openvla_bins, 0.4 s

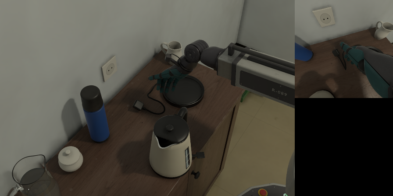R 59 -16 1358, -33 92 22, -28 -31 91, 0, tips 65 96 80, 23 89 110, 5 92 116, -14 87 111, -33 76 96. Camera 1959, -4 -66 -75

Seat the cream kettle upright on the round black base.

137 132 122 104 75 133 0 128 128 128 128 128 128 128 128 128 128 128 128 128 128 128
